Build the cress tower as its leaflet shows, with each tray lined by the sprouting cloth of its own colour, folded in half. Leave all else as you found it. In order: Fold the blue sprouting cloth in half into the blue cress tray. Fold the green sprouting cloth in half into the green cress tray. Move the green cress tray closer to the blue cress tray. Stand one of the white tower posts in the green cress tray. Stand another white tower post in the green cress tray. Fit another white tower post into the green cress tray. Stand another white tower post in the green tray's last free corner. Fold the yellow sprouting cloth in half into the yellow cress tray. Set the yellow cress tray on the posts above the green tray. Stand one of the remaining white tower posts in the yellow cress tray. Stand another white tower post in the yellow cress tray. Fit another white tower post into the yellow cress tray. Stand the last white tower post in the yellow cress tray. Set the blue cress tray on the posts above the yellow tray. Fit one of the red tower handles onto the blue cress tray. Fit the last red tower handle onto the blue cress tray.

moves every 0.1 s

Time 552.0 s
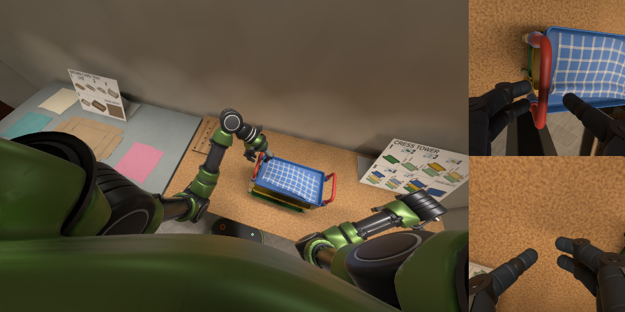C562 R658680272500600500401500486020t500481645i512518647m488518647e566656237 L526651324525596490589473464035t500527645i512474647m488474646e459654277

L495491500
L494491502
L491491504500499500500
L487493505500496501500
L481496507499492502500
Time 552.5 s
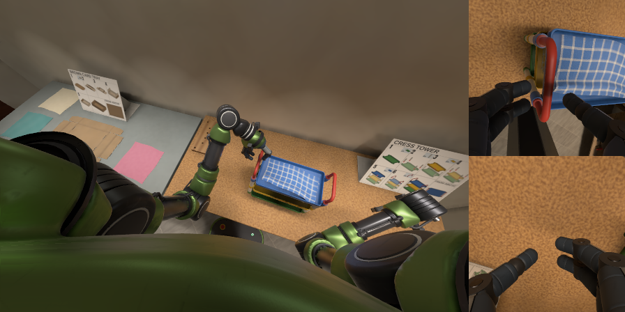C562 R658680272500600500401500486020t500481645i512518647m488518647e566656237 L524648325525596490590473465035t500527645i512474647m488474646e459653279

L476498510499488503500
L471500514499486503500
L469501515499485503500
L476501511500489502500
L485500506
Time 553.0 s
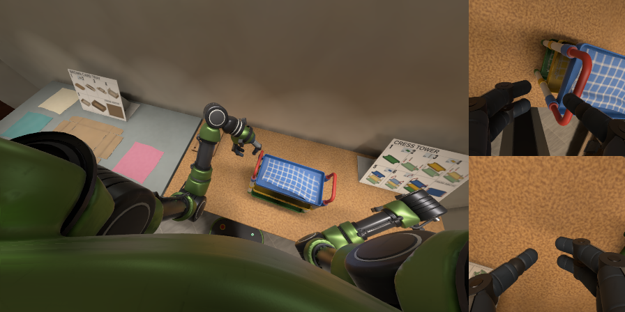C562 R658680272500600500401500486020t500481645i512518647m488518647e566656237 L514648331523597493596476483035t500527645i512474647m488474646e456654278

L494500501500498501500
hold
hold
hold
Rt500491501i500509500m500508500 L488500505500495501500t500509500i500491500m500491500
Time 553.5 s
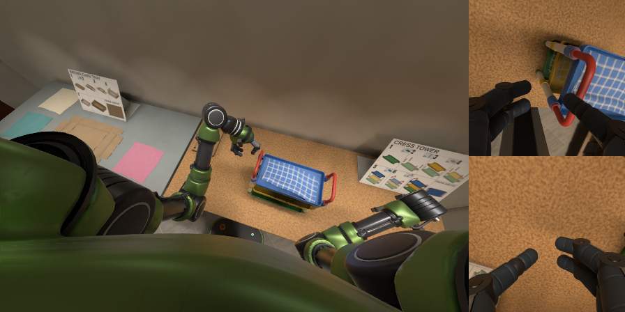C562 R658680272500600500401500486020t500481645i512518647m488519647e566656237 L513648331522597494596477484036t500527645i512474647m488474646e456654278

Rt500483501i500517500m500517500 L478500510500490502500t500517500i500483500m500483500
Rt500476501i500524500m500524500 L470501514499484503500t500524500i500476500m500476500
Rt500473500i500527500m500527500 L469502514499482504500t500522500i500478500m500478500
Rt500478499i500522499m500522499 L469504514499481504500t500514500
Ri500514499m500514499 L470505513499481505500
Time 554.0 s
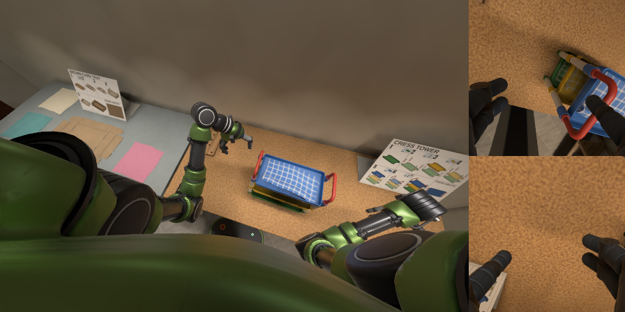C562 R658680272500600500401501486085t500448646i512550647m488550647e566656237 L502649337519598497598481505090t500554646i512447647m488447647e454655277

L471507513499480505500
L471508513499480505500
L472510513499480505500
L471511513499481505500
L472513512499481505500
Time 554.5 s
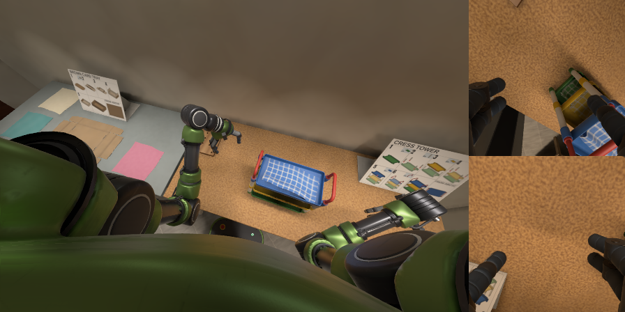C562 R658680272500600500401500486092t500445645i512554646m488554647e566656237 L491653343513599499594488532092t500555646i512446647m488446647e451655274

L472515512499480505500
L473516512499480505500
L473517512500480505500
L473518512500481505500
L474519511500481504500
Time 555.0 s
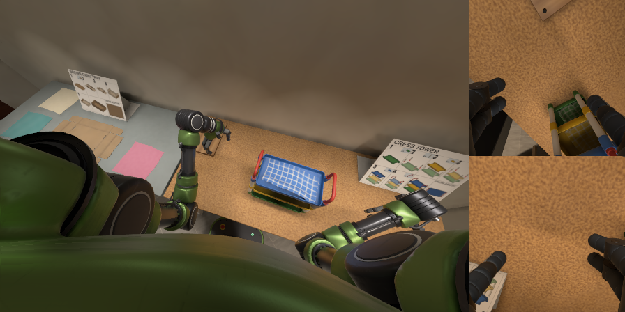C562 R658680272500600500401501486092t500445645i512554646m488554647e566656237 L481659348507600501583494555092t500555646i512446647m488446647e449656270

L475519511499481504500
L477519510499482504500
L479517508499484504500
L482515507500487504500
L486511505500490503500
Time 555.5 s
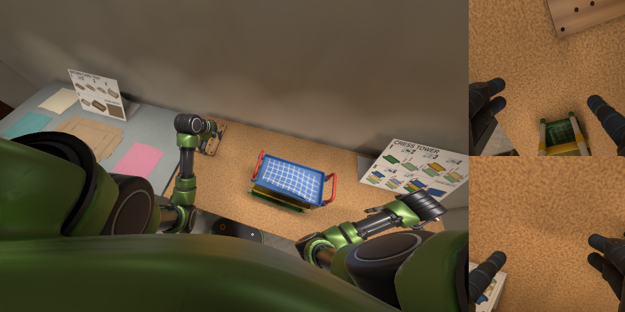C562 R658680272500600500401501486092t500445645i512554646m488554646e566656237 L472667352502600500568499573092t500555646i512446647m488446647e448656267

L490509504500493502500
L494505502500495501500
hold
hold
hold
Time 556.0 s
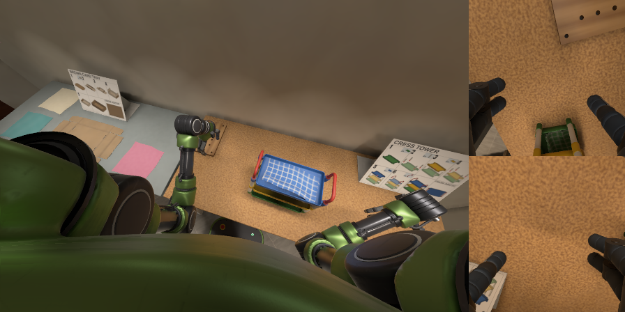C562 R658680272500600500401501486092t500445645i512554646m488554647e566656237 L470669354500600500563500578092t500555646i512446647m488446647e448656266

hold
hold
hold
hold
hold
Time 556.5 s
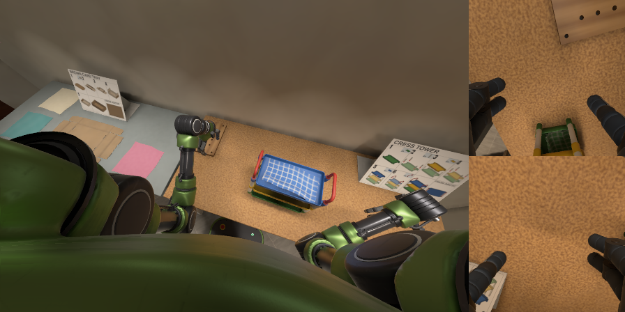C562 R658680272500600500401501486092t500445645i512554646m488554647e566656237 L470669354500600500563500578092t500555646i512446647m488446647e448656266

hold
hold
hold
hold
hold
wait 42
done
